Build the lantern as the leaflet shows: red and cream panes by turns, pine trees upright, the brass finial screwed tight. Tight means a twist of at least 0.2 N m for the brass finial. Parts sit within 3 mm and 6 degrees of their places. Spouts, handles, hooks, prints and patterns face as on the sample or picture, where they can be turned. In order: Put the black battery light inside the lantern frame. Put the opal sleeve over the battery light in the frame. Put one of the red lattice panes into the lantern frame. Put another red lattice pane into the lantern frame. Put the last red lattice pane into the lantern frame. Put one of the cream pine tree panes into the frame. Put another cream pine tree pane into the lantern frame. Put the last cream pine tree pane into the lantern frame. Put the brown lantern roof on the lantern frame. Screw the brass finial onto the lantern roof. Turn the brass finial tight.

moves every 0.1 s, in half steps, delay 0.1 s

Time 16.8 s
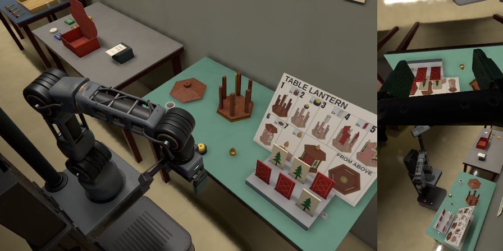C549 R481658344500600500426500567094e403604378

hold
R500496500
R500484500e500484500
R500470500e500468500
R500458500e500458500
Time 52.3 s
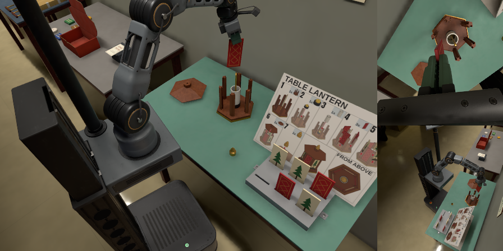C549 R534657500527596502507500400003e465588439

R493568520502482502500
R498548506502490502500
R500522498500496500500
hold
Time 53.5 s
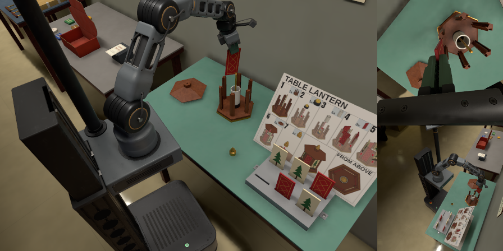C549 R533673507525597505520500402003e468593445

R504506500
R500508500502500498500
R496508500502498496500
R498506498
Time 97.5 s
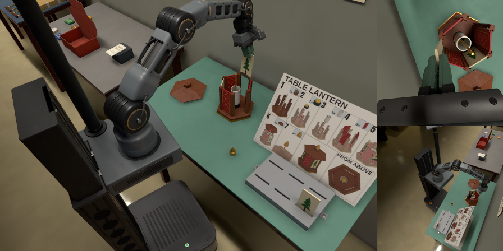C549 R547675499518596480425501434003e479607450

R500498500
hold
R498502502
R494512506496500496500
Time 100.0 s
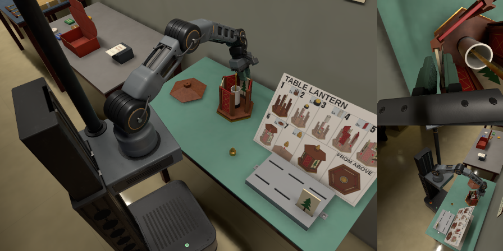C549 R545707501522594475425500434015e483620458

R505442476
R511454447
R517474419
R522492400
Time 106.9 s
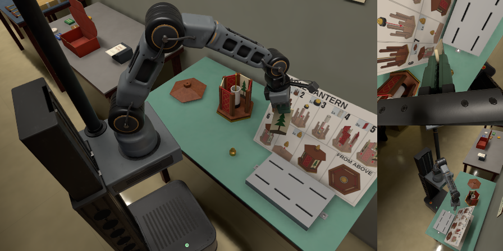C549 R564673416529595492473500404003e475585411

R462486604502478502500
R462490604500478502500
R460494605500476504500
R456498605500476504500
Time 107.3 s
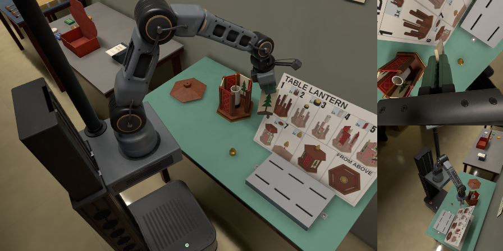C549 R556670438529596497490500401003e469583417

R454502603502476502500
R454504601502476502500
R456506595500478502500
R459508587500480502500
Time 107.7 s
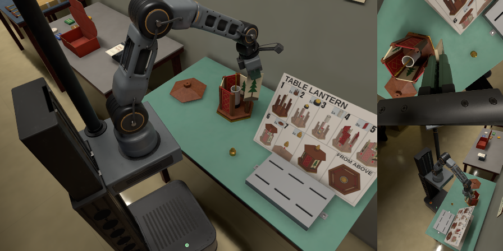C549 R546670460527596502507500400003e466583423

R468508568500484502500
R479506545500488502500
R489502521
hold
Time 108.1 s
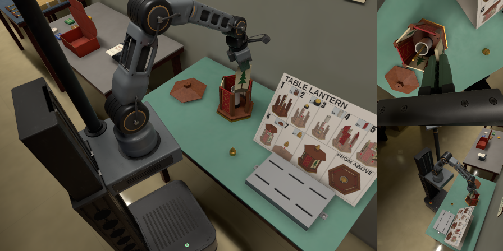C549 R539672475525597505519500402003e465584428

hold
hold
R502504500502500498500
R504508502
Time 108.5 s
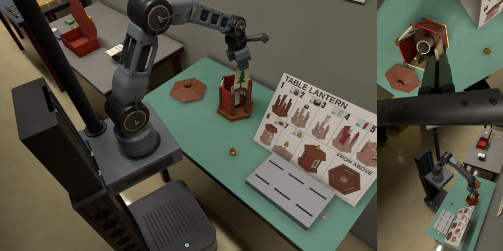C549 R538672475525597505520500402003e465584428

R504508502
R506506502
R506506502
R504506500
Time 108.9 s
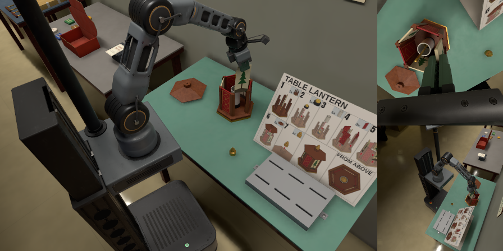C549 R540674476526596506520501402003e466584429

R500508500502500498500
R498510500502500496500
R498506500
hold
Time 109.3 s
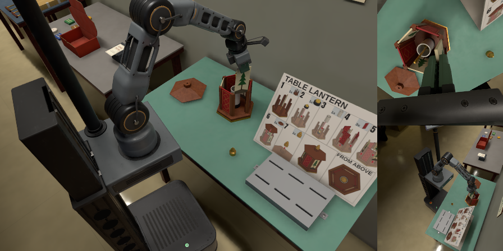C549 R539675476527596507520501402003e466585429

hold
R494512498502500492500
R486526497503500488500
R488548499503500488500
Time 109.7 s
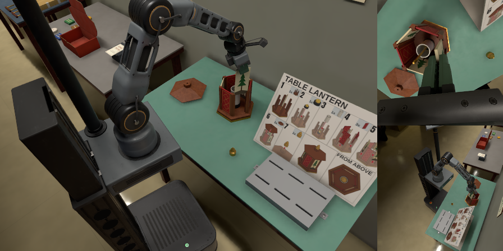C549 R538677476530595507520501402003e466584429

R494566498
R498574500
R500574500
R500574500
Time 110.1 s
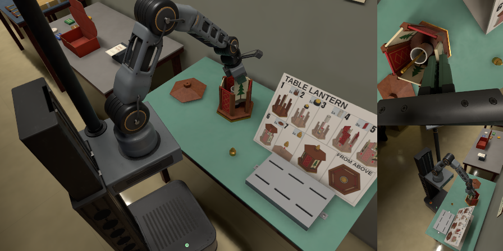C549 R537691475534594508520501402003e469587432

R500572500
R500560500
R500546500
R500528500
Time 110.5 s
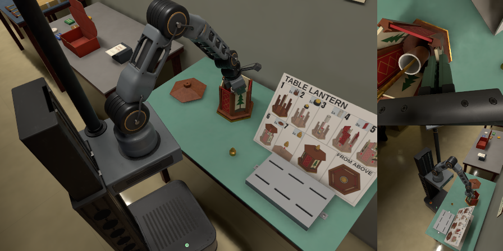C549 R537705475534594508520501402003e475594437

R500516500500500500512
R500508500
hold
hold
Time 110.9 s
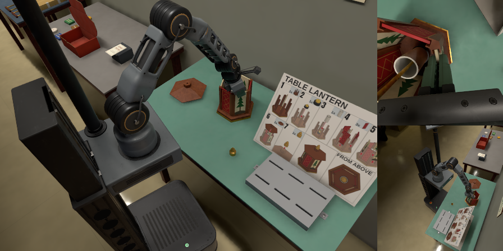C549 R537708475534594508520501402003e477596439

hold
hold
hold
hold
R500478500
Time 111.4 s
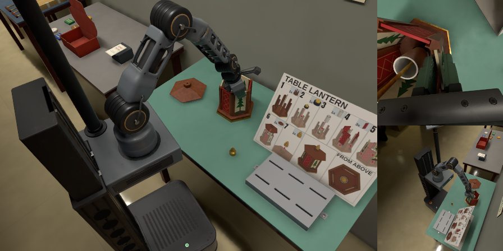C549 R537709475534594508520501402015e477596439

R498456502
R488442507500500502500
R477446517498500506500
R454464541497500510500
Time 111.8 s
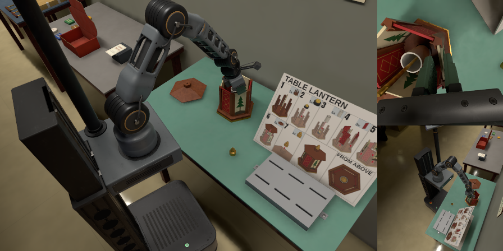C549 R536701476533594508520501402015e474592436

R434486562497500512540
R420506573497500512540
R416516575497500512540
R416524575499500512540
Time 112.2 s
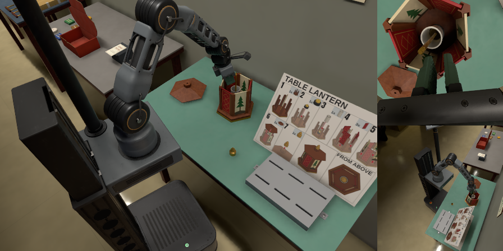C549 R524697487526596506520501402020e468590440

R418528575499500512536
R418536573497500512500
R420542573497498512500
R422550571499498512500
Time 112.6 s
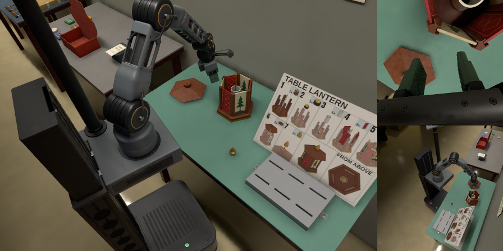C549 R506703503517598504520500402055e463595450

R424554567499500512500
R426558567499500512500
R428560567499500512500
R432558562499500512500
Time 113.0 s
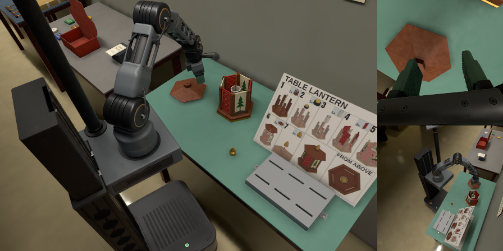C549 R491712516510599502520500402065e460604462

R437554558499500510500
R453542545498500508500
R468528528500500506500
R485512513
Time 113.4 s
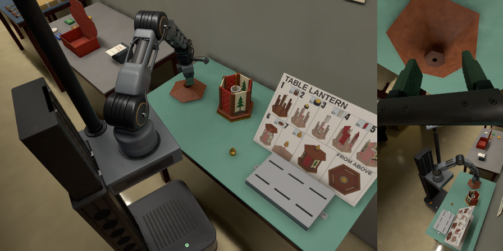C549 R476725530502600500520499402065e456616472

R496504504
hold
hold
R500516500500500500485
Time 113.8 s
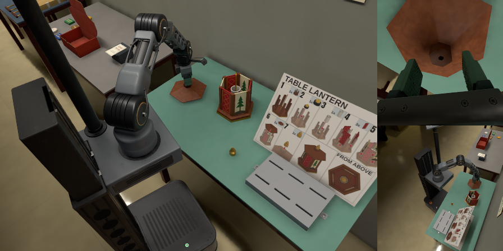C549 R474727532500600500520500402065e455618473

R500536498
R500544498
R500536500
R500520500
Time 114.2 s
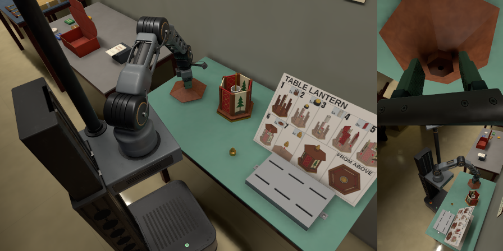C549 R474734531500600500520500402051e456622475

hold
hold
R500500498500500500481
R500500500
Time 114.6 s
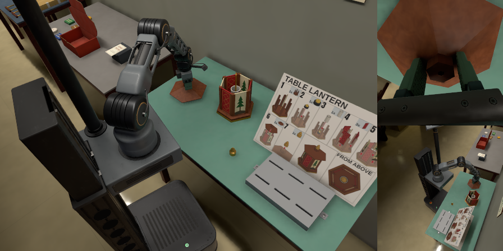C549 R474735531500600500520500402045e456624475

hold
hold
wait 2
R500480500
R502458498
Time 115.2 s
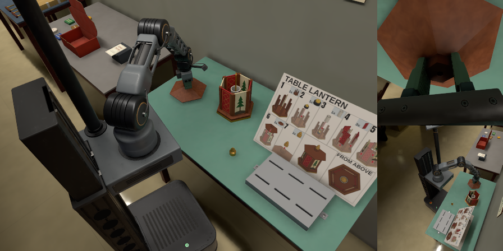C549 R474736531500600500520500402036e456624475

R506430496
R510410493
R517398489
R525396482
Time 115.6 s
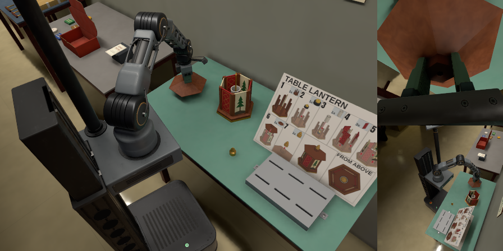C549 R475722531500600500520500402036e455615471

R533400476
R540404471
R546408467
R552414465
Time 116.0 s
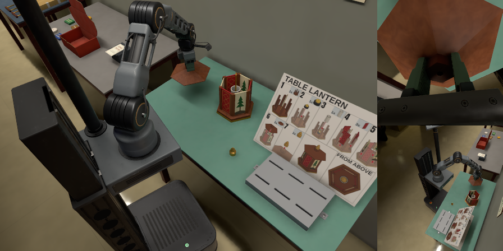C549 R480704527500600500520500402036e456602461

R558418460
R563424456
R569434452
R575446447
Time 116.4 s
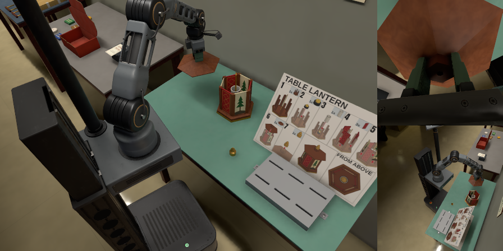C549 R492686519500600501521500402036e458593452

R581460445
R585472441
R586486439
R586498439
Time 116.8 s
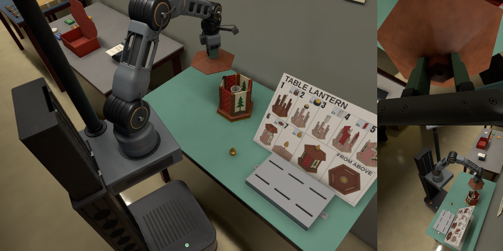C549 R511675506500600501521501402036e463590444

R583508443
R575512449
R556510461
R536506474
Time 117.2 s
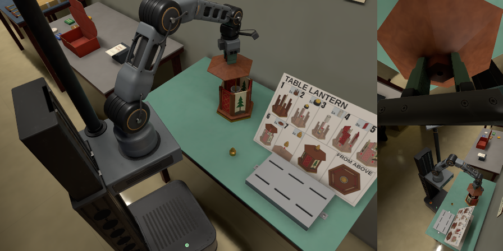C549 R526675495500600501521501402036e471592440

R517504487
hold
hold
hold
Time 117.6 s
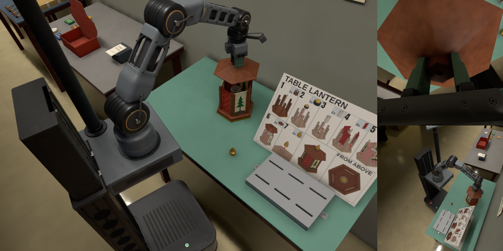C549 R533677490500600500521500402036e474593439

R500516500
R500536500500502500500
R500552500
R498556500
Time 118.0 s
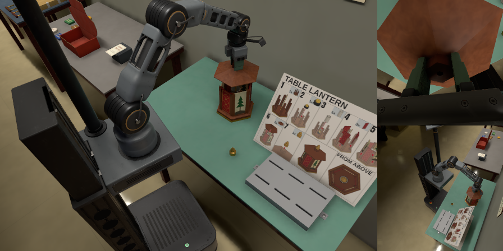C549 R533682491500600500520500402036e474595440

R498556498
R500550500
R500540500
R500530500
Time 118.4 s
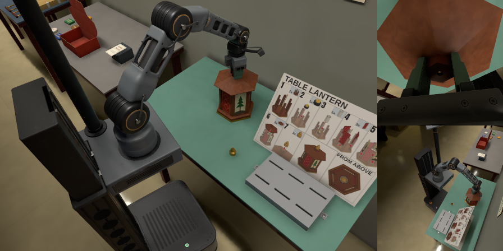C549 R533694491500600500520500402036e477599443

R500514500
hold
hold
R500500498500500500515
hold
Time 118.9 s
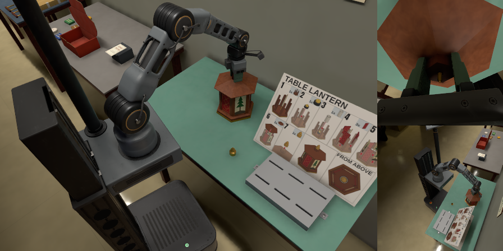C549 R533697491500600500520500402036e479600444

hold
hold
hold
hold
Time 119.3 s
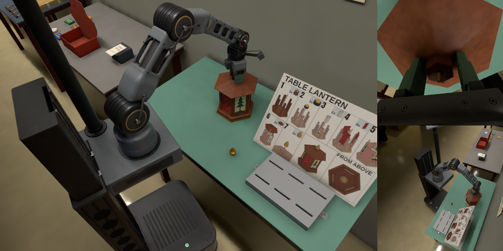C549 R533697490500600500520500402051e479600444

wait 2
R500482500
R500462500
R500446494
R497446484500504500500
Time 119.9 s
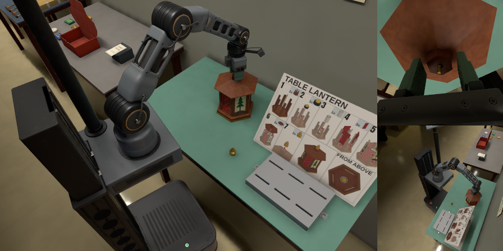C549 R533691490500600500520500402051e478599443

R493466458500506502500
R488490435500506502500
R485516415500508500500
R484530407500508500503
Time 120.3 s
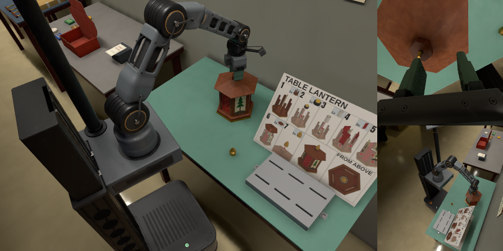C549 R532686482500600501516501401051e474592437

R484536403500508500500
R484538401500508500500
R482538401498506500500
R482538403498506500500
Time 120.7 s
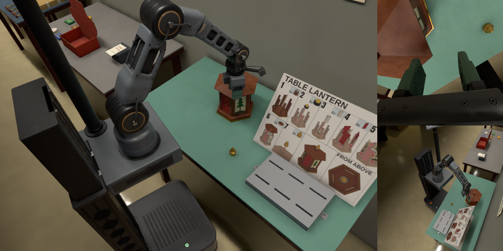C549 R528694459500600501510501400054e473588428

R482542403498508500500
R484546407500508500500
R485556413500508500500
R487564421500508500500
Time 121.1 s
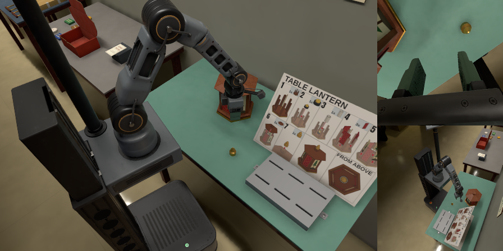C549 R524703439500600501504501400054e474587421

R488576431498508500500
R490586442498510500500
R494590460500508500500
R497584476500508500500
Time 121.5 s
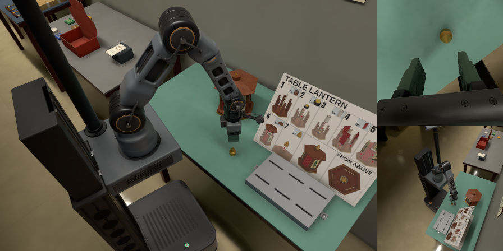C549 R522720425500600500498500400054e484593417

R497566488
R500544496
R500520500500502500500
R500506500
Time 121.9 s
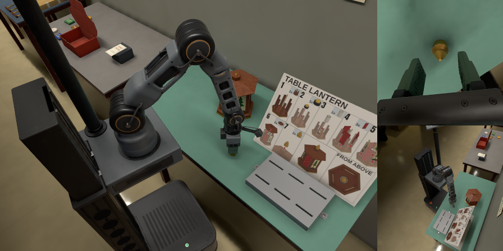C549 R522732423500600500495500400054e493602417

hold
hold
R502512500
R504528500498498498490
R504540500
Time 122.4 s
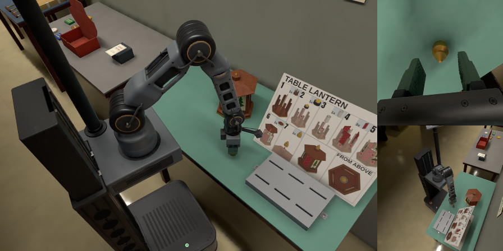C549 R522733423500600500494500400054e494604417

R502542500500500500500
R500538500
R500528500
R500516500
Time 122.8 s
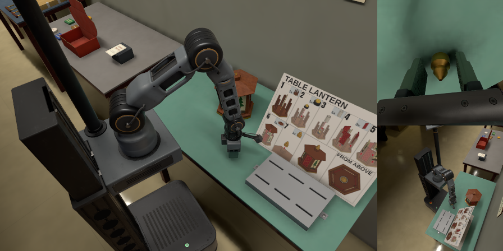C549 R522742423500600500494500400044e499611418

hold
hold
R500498500500500500481
hold
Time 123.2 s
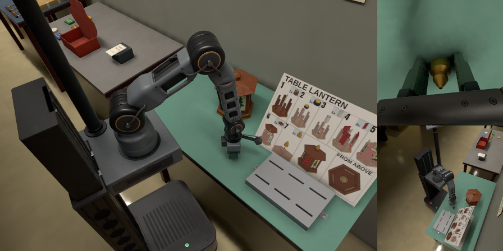C549 R522744423500600500494500400044e500613418

R498500500
hold
hold
hold
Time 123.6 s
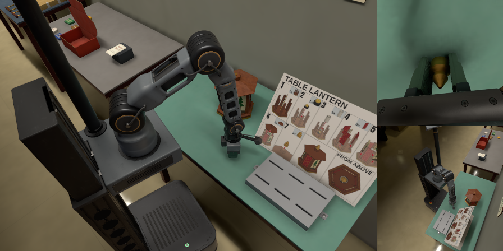C549 R522744423500600500494500400028e500612418

hold
R500500500500500500496
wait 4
R500480500500498500505
R502458502500496500500
R503430510500490500500
R501412518500486500500
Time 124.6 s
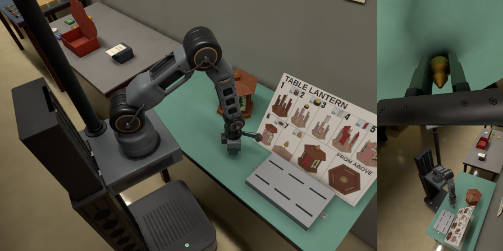C549 R522739423500600500497500400028e498609418

R506404534500484500500
R507404546500482502500
R510410560500482502500
R512416567500484500500
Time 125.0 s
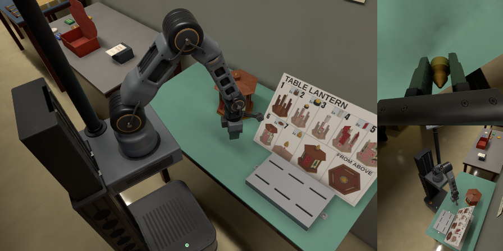C549 R523721429500600500507500400028e486595419

R512424573500484500500
R513428579500484500500
R515434585500484500500
R515438587500484500500
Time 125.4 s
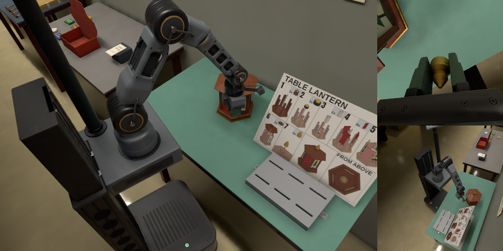C549 R526702447501600500521499402028e476588424

R516446591500484500500
R516450595502484500500
R516458597502484500500
R516462599500482500500
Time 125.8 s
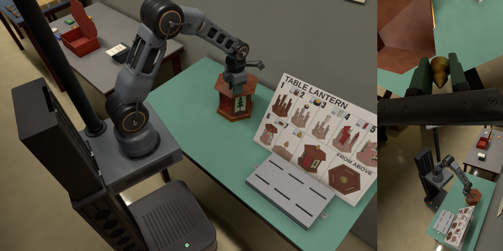C549 R529691467501600500532500405028e473588430

R516468597500484500500
R515472589500486500500
R510478566502490500500
R507486544502492500500
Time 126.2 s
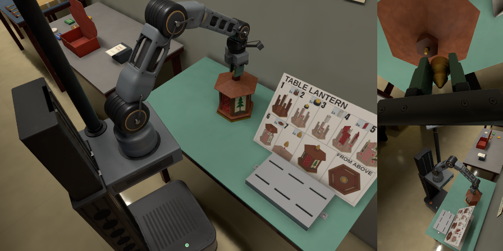C549 R532685485500600499542499409028e474593438

R503492522
hold
hold
hold
hold
